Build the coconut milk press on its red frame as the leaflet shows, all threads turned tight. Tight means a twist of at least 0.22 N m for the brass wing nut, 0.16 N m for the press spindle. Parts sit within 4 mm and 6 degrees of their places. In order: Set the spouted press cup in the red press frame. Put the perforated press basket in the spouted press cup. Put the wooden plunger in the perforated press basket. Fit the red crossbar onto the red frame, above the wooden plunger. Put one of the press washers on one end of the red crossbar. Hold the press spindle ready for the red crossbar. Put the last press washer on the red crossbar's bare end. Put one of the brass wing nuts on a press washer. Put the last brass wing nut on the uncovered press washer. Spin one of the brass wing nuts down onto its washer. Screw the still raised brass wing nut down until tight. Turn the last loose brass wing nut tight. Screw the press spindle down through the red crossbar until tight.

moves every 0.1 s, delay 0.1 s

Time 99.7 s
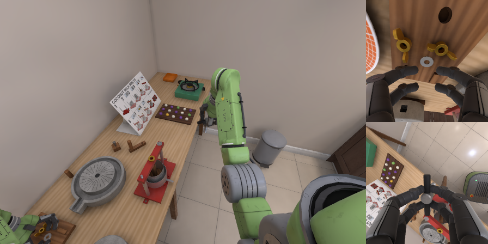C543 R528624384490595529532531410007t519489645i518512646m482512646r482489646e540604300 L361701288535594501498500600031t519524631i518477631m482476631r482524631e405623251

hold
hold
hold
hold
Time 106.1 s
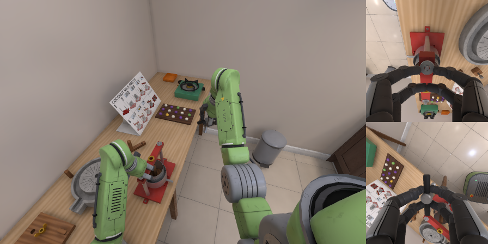C543 R528625384490595529532531410007t518489646i518512646m482512646r482489646e540604299 L456657337510594532404500529019t518518631i518482631m482494630r482507630e449635250

L500506498
hold
hold
hold
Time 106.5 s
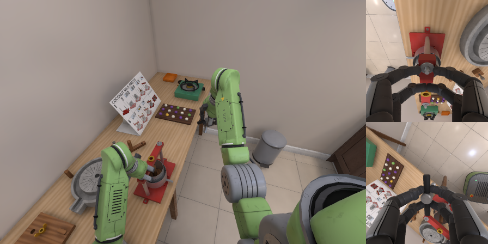C543 R528625384490595529532531410007t518489646i518512646m482512646r482489646e540604299 L456659337510594532404500529019t518518631i518482631m482494630r482506630e449637249

Lt500498499i500503499m500502499r500498499
Lt500500499i500501500m500501500r500499500
Lt500501500i500499500m500499500r500501500
Lt500502500i500498500m500498500r500502500
Lt500503501i500497500m500497500r500503500
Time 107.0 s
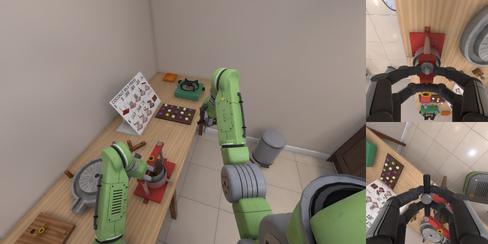C543 R528625384490595529532531410007t518489646i518512646m482512646r482489646e540604300 L456659337510594532404500529020t518518630i518482631m482493631r482507631e449637249

Lt500507500i500492500m500487500r500513500
Lt500508500i500491500m500484500r500516500
Lt500504500i500493500m500486500
Li500498500
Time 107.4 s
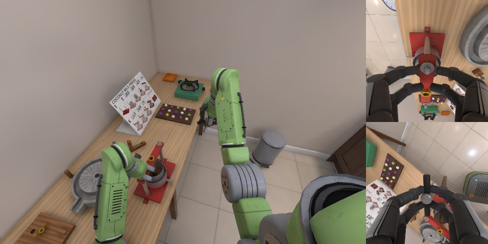C543 R528625384490595529532531410007t518489646i518512646m482512646r482489646e540604299 L456659337510594532404500529033t518524631i518475631m482483631r482517631e449637249

Lt500499500i500502500
Li500503500
hold
hold
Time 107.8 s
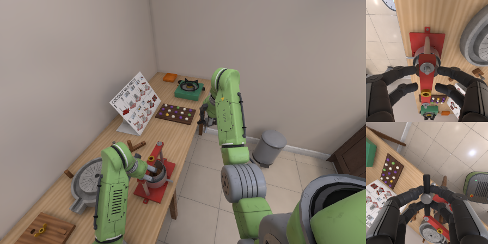C543 R528625384490595529532531410007t518489646i518512646m482512646r482489646e540604299 L456659337510594532404500529035t518525631i518474631m482476631r482524630e449637249

hold
L499485499
L499473499
L500479499
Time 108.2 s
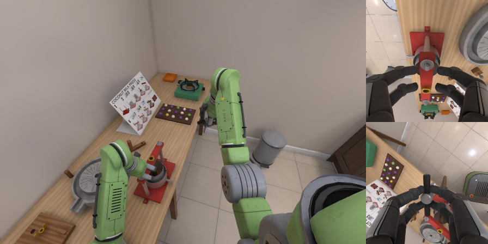C543 R528625384490595529532531410007t518489646i518512646m482512646r482489646e540604299 L456655337510594532404500529033t518525631i518475631m482475631r482524631e449636250

hold
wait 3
Lr500501500
Lt500505506i500494506m500494506r500506506
Lt500517513i500479514m500479514r500521514
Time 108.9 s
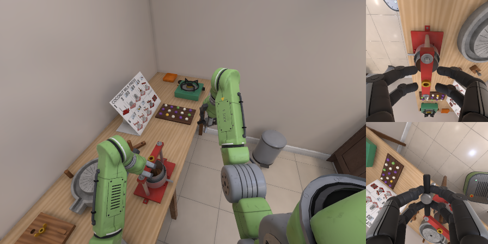C543 R528625384490595529532531410007t518489646i518512646m482512646r482489646e540604299 L456652337510594532404500529033t518525631i518475631m482475631r482524631e449633252

Lt500534516i500462516m500462516r500538516
Lt500541510i500459510m500459510r500542510
Li500472502
Lt500516499i500487499m500486499r500514499
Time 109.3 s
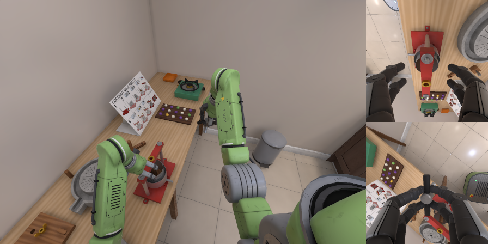C543 R528625384490595529532531410007t518489646i518512646m482512646r482489646e540604299 L456652337510594532404500529102t519558648i518439648m482440648r482560648e449634252

Li500496499
hold
L498498497500499499500t500495500i500502500m500503500r500497500
L489493488499496498500t500489500i500508500m500508500r500492500
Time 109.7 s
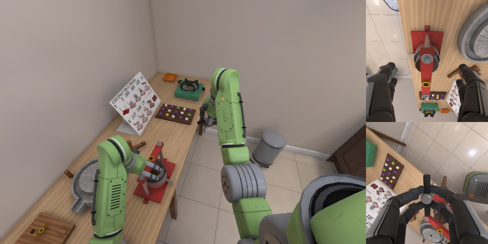C543 R528625384490595529532531410007t518489646i518512646m482512646r482489646e540604299 L456652337510594532404500529126t519573647i518427647m482426647r482574647e449634252

L478489477498491498500t500488500i500511500m500511500r500489500
L464491471496485496500t500491499i500511499m500510499r500490499
Re500501501 L453496470494480495500t500494499i500510499m500510499r500490499e491490482
L446504473493476495500t500495500i500511500m500511500r500489500
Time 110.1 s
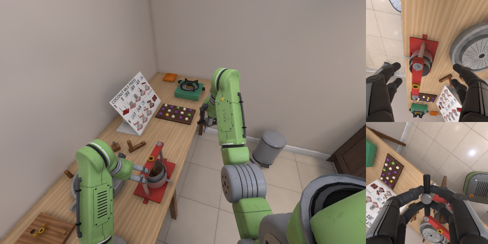C543 R528625384490595529532531410007t518489646i518512646m482512646r482489646e539604299 L444649328510595530401506513104t519560647i518439647m482439647r482561647e447633247

L444510476493474495500t500495500i500512500m500512500r500488500
Rt501524487 L444515477493473495500t500495500i500512500m500512500r500488500
L445516478493473495500t500493500i500512500m500512500r500488500
L445517477492471496500t500493500i500512500m500512500r500488500
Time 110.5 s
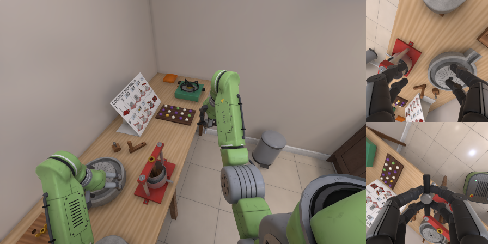C543 R528626384490595529532531410007t519489646i518512646m482512646r482488646e540606300 L421655318508597524405514474084t519553647i518453647m482452647r482547647e443632242

L445517476492470496500t500492500i500512500m500512500r500488500
L447517475493469497500t500492500i500512500m500512500r500488500
L447518473493469498500t500491500i500512500m500512500r500488500
L448518472493469498500t500490500i500512500m500512500r500488500
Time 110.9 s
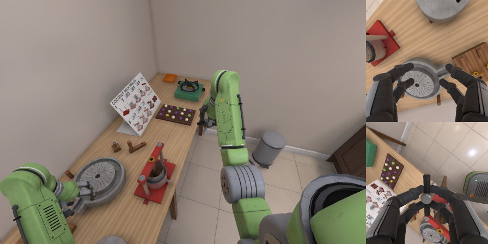C543 R528626384490595529532531410007t519489646i518512646m482511646r482488646e540606300 L398662308506599516427515433061t519544647i518467647m482466647r482534647e438633242

L449519471493470499500t500488500i500512500m500512500r500488500
L450519470494471500500t500488500i500512500m500512500r500488500
L450519469494472500500t500488500i500505500m500505500r500495500
L452519468495473500500t500488500i500505500m500505500r500495500
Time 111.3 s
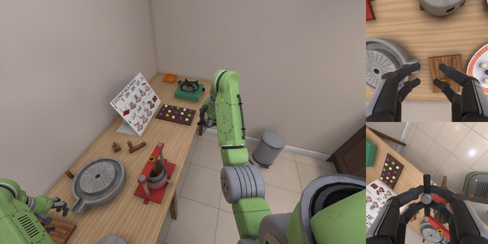C543 R528626384490595529532531410007t519489646i518512646m482511646r482488646e540606300 L376671295504600509463509407033t519529647i518480647m482480647r482520647e430635243

L453521468495475501500t500491500i500501500m500501500r500499500
L454524469496478502500t500494498i500513496m500513496r500487496
L456525470496481502500t500498500i500502500m500502500r500498500
L463524474497485502500t500497499i500504499m500504499r500496499
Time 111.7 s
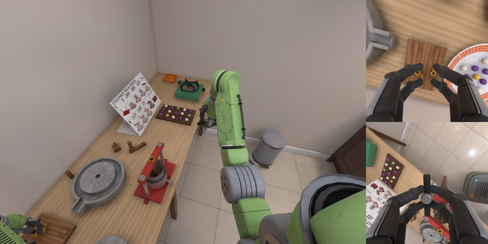C543 R528626384490595529532531410007t519489646i518512646m482511646r482488646e540606300 L355681282502600503498503400015t519518646i518487645m482487645r482513645e421637244

L472520480498490502500t500489497i500512495m500512495r500488495
L485512488499495501500t500498501i500497501m500497501r500503501
Li500494502
L501499499
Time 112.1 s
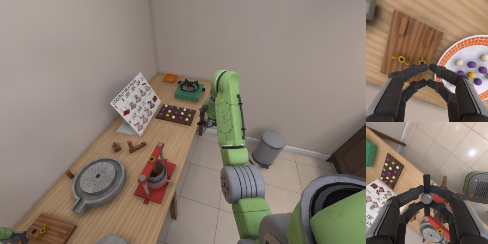C543 R528626384490595529532531410007t519489646i518512646m482511646r482488646e540606300 L345689274502600500511500401006t519513645i518491644m482491644r482509645e414637243

hold
L501499500500500501500
hold
L502503502
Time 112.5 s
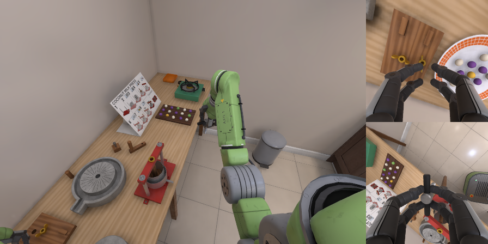C543 R528626384490595529532531410007t519489646i518512646m482511646r482488646e540606300 L345689275501600500511500401015t519516647i518484647m482484647r482516647e414638243

L503510507500502501500
L503516509500503501500
L503520507
L502519504501501500500
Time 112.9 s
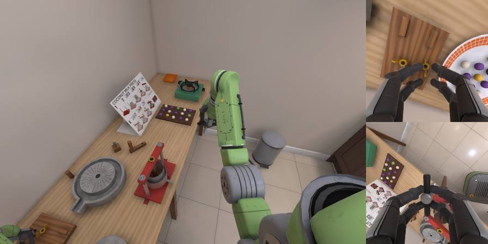C543 R528626384490595529532531410007t519489646i518512646m482511646r482488646e540606300 L346694278500600500508500400016t519516647i518484647m482484647r482516647e415638244

L502517500
L501510498
L500504499
hold
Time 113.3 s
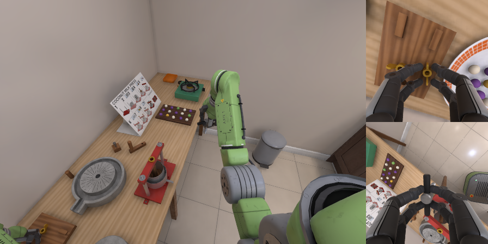C543 R528626384490595529532531410007t519489646i518512646m482511646r482488646e540606300 L346700278500600500508500400016t519516647i518484647m482484647r482516647e416639244

L501499499
Lt500494500i500505500m500505500r500495500
hold
Lt500494500i500505500m500505500r500495500
Lt500494500i500505500m500505500r500495500
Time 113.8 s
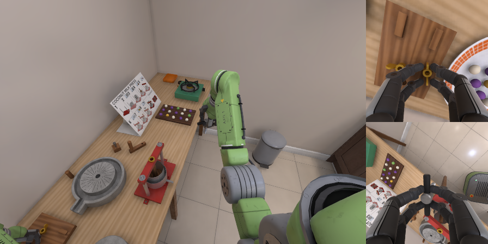C543 R528626384490595529532531410007t519489646i518512646m482511646r482488646e540606300 L346701278500600500508500400008t519512647i518487647m482487647r482513647e415640244

Lt500494500i500505500m500505500r500495500
Li500505500m500505500r500495500
Lt500497499i500503499m500502499r500498499
Lt500487493i500518491m500517491r500483491
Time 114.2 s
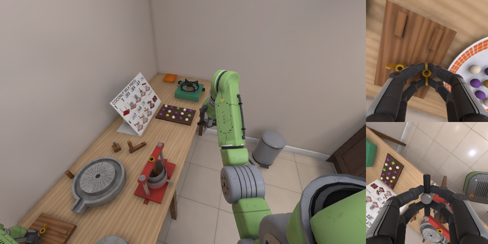C543 R528626384490595529532531410007t519489646i518512646m482511646r482488646e540606300 L346700278500600500508500400001t519507648i518490648m482491647r482509647e415640244

Lt500477486i500532480m500531481r500469481
Lt500471480i500540470m500538472r500462472
Lt500473481i500539471m500537473r500463473
Lt500473482i500539472r500464474
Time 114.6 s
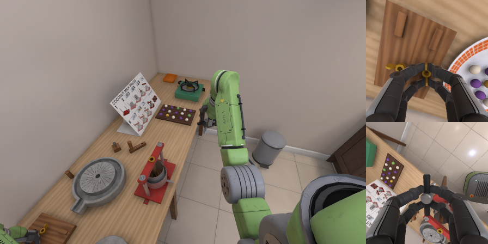C543 R528626384490595529532531410007t519489646i518512646m482511646r482488646e540606300 L346701278500600500508500400000t519505646i518491647m482493646r482507646e416640244

Lt500474483
Lm500537474
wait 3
Rt499525486r500536478 L501498500
hold
L501499500
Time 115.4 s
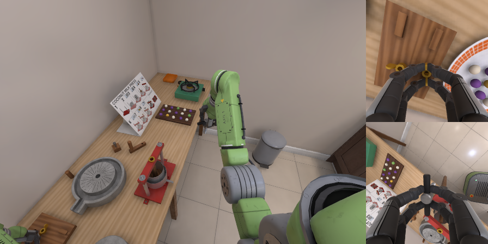C543 R528626384490595529532531410007t519489646i518512646m482511646r482488646e540606300 L346700278500600500508500400000t519505646i518491646m482493646r482507646e416639244

hold
hold
L501488499
L503476501500501500500
L513466510500506500500
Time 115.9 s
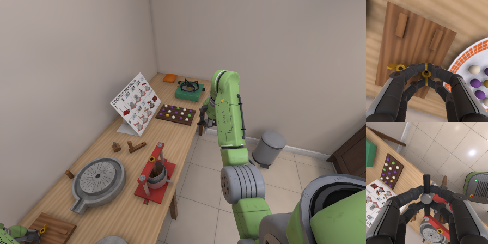C543 R528626384490595529532531410007t518489646i518512646m482512646r482488646e540606300 L346699278500600500508500400000t519505646i518491646m482493646r482507646e416639244

L525462520500510500500
L536463531500511500500
L544469538500512499500
L548475541500513499500
